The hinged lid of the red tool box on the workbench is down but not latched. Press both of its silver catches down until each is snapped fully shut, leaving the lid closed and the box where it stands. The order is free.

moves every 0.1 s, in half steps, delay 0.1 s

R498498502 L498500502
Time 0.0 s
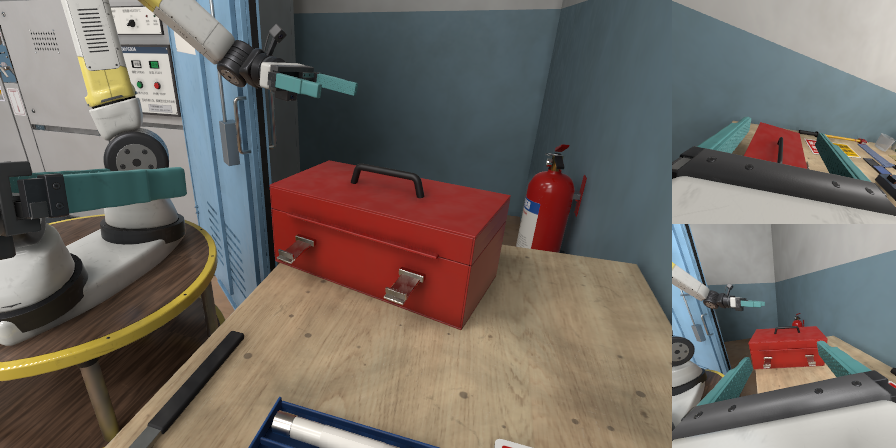C525 R456532345558519580582482445110e377473354 L504527458580513441441492419110e383465476

R500506514496500503500 L502502498503500504500
R506518533493500507460 L508508490507502507500
R512534555490502512460 L515516481512504512500
R517548570487504517460 L520522476517504517500
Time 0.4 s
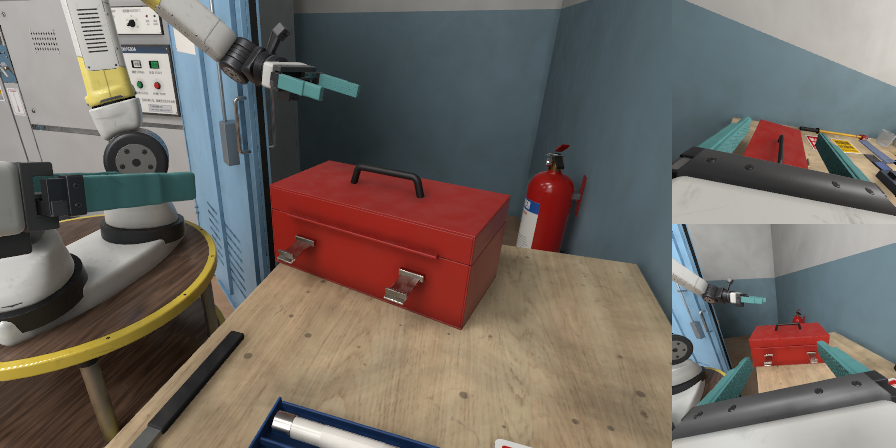C525 R457534348557522579582483445110e376472356 L505527457579517441441492420110e384465476

R516554578483504519500 L522524474520502521500
R516556578481502520500 L522526474520502521500
R516556578481502520460 L522526474520504521500
R514558577483502519460 L522526474522504520500
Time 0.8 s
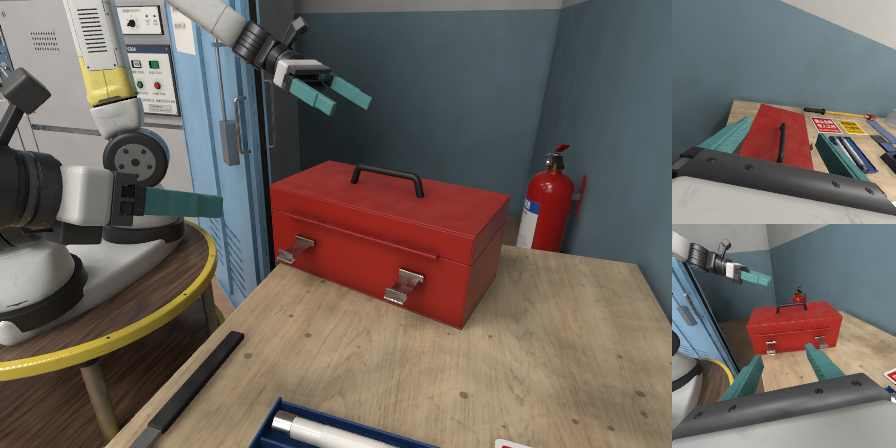C525 R461548367554541573583488445070e375468366 L511534450572539443440495420110e386464477

R513560575483502519460 L522526474522504520500
R515562573481504520460 L520526474520504521500
R515562571481504520460 L520528476520504519500
R515564571483502519500 L518530476520504519500
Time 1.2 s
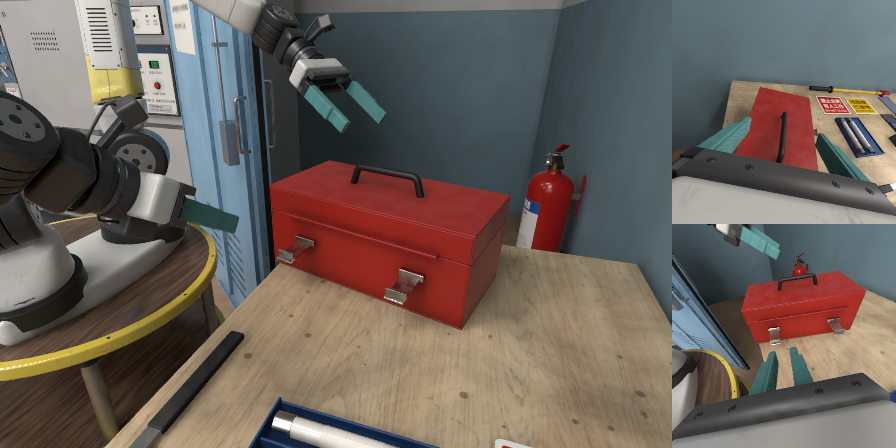C525 R465562384548558566583493445011e374466373 L517540444562559448438497422110e393464477

R516566568483502519500 L516530477520504521500
R515568564483504519500 L517532479520502521500
R516564554485504517500 L513530481520502519500
R516558544486502515500 L510528486517502515500
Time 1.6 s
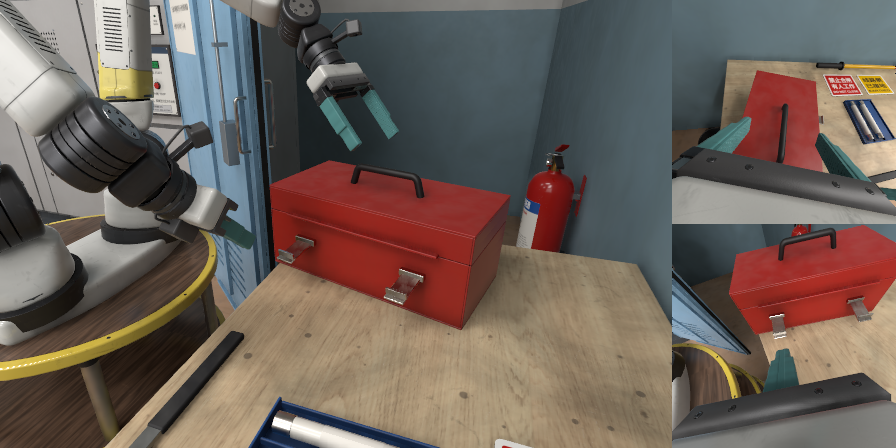C525 R468575397541571558583498444000e378466373 L521546439552573456436499423110e404464479

R512544532490502510500 L506522491512502512500
R507528519493502505500 L503514495507502507500
R504514509494500503500 L500506498505500503500
L498502500502500502500
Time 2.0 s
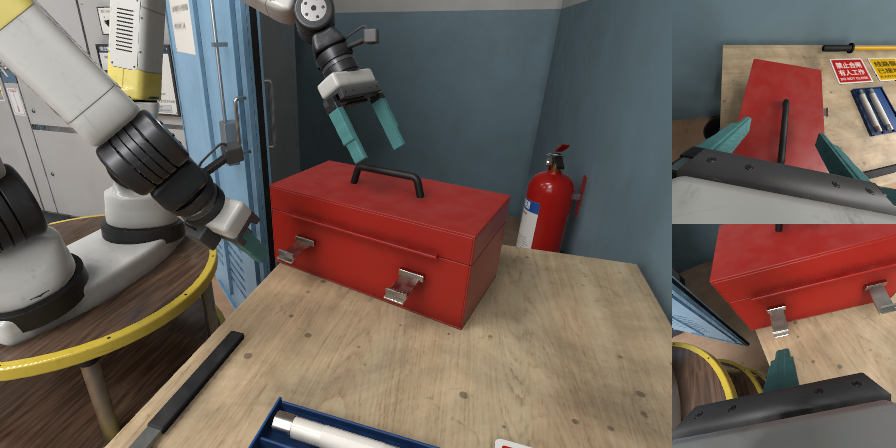C525 R471586405535579551582500443000e386468369 L523552437543582463435500424110e413465481

hold
hold
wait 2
R496500501 L494498501
R494500499
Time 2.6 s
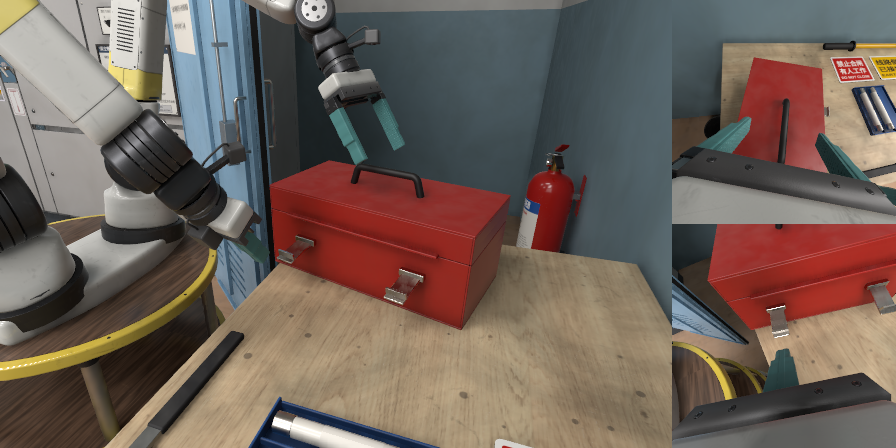C525 R471586405535579550582500443000e387468369 L523552437543583463435500424110e414465482

R496498499
R498498500
L498498500
hold
R504518511 L503512493
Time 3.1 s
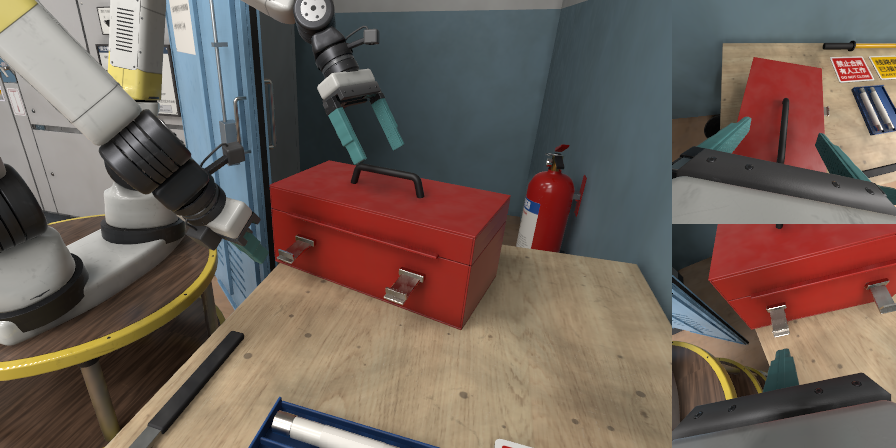C525 R471586405535579550582500443000e387468369 L523552437543583463435500424110e413465481

R517546525 L516536485
R524560534e571536445 L519554482
R525558536500502500500 L514560485
R517542529 L505550491
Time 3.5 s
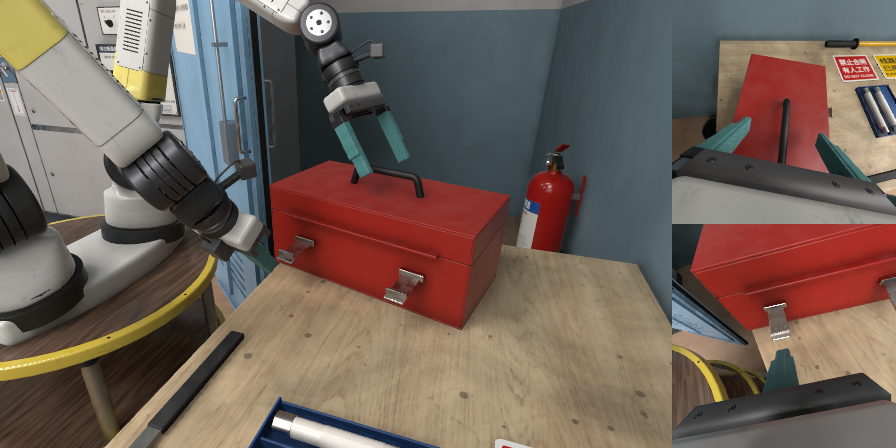C525 R474595410535579550582500443000e397473362 L526559434543583463435500424110e420467483

R510524523 L500538498
R506500513 L494530501
R503476506 L492532503
R502460502 L492538503
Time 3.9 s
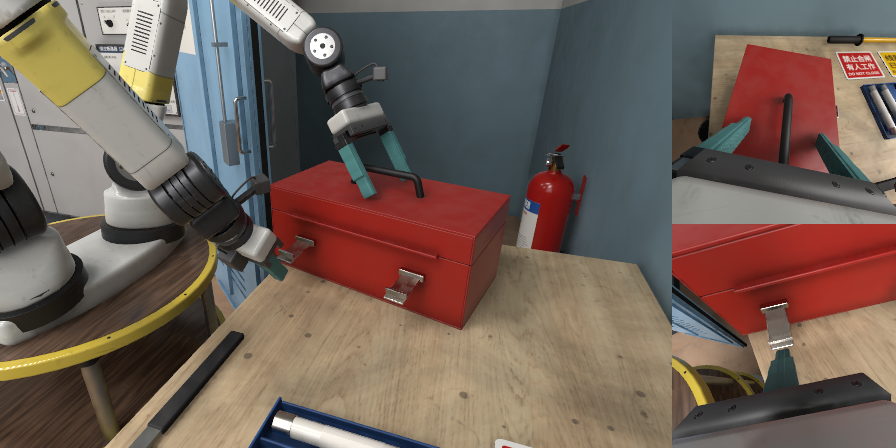C525 R477601415535579550582500442000e405477358 L527566433544582462435500424110e425468485

R500452502
R505450507
R508450513
R511452516
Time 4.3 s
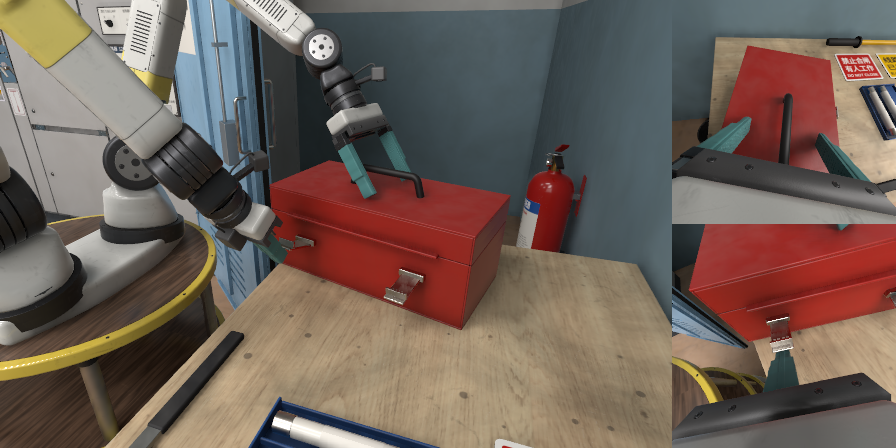C525 R478591415535579550582500442000e397472366 L527566433544581462435500424110e425468485

R514458522
R516466523
R519476525
R519484525
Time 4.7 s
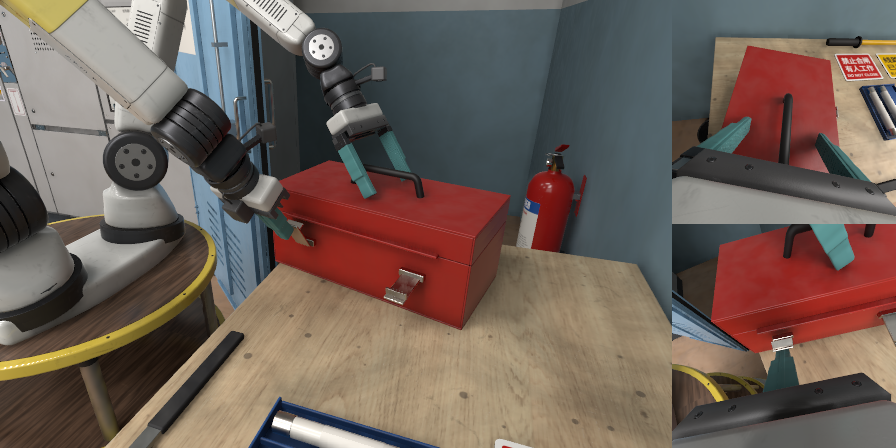C525 R481582419535579550582500442000e393469372 L527566433544581462435500424110e425468485

R516490523
R518494521
R520498521
R518500521
